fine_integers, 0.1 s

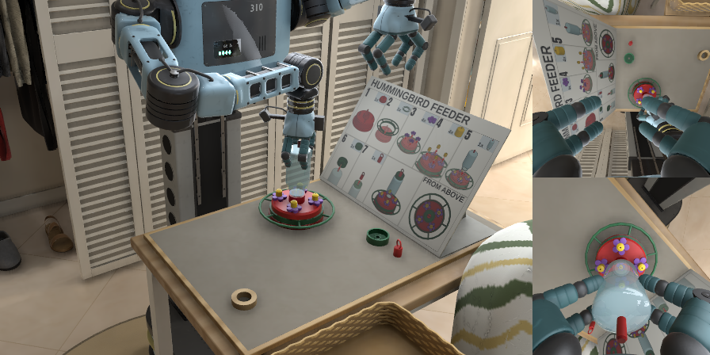R 319 28 146, 0 0 -100, -68 73 0, 36, tips 19 -26 111, 19 27 113, -19 27 113, -19 -27 112. L 446 156 378, 0 0 -100, 0 -100 0, 45, tips 19 31 115, 19 -31 115, -19 -31 115, -19 31 115. Base. Camera 1225 -672 711, -73 50 -46, 55 83 1
31889,2831,14608,-11476,29206,61,3643,1858,-2609,11129,1857,2654,11254,-1857,2667,11257,-1857,-2662,11227,44604,15625,37821,31413,3,-30,4545,1855,3085,11465,1857,-3080,11474,-1857,-3080,11474,-1857,3088,11472,0,0,0

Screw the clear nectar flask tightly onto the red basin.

31842,2840,14290,-7035,30587,50,2162,1858,-1206,10405,1857,390,9980,-1857,391,9982,-1857,-476,9963,44614,15649,37816,31418,3,-16,4559,1846,3148,11512,1857,-3092,11467,-1857,-3092,11467,-1857,3098,11464,-4,2,1
